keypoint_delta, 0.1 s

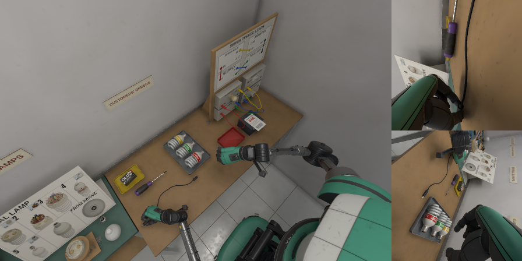R 97 824 407, -22 70 68, -91 11 -41, 20, tips 15 22 125, 15 71 126, 6 44 74, -10 40 66, -21 39 60. L -291 1042 139, -59 68 -44, 67 12 -73, 0, tips 12 -36 124, 16 -58 126, 6 -44 70, -10 -41 62, -21 -40 56. Base. Camera 1053, -3 84 55, 100 4 0

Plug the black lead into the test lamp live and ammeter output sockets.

R499500500504500502496501498t500500500i500500500m500500500r500500500l500500499 L499503499502500498502501498t504485495i503516494m500500497r500500497l501499498 B500500500
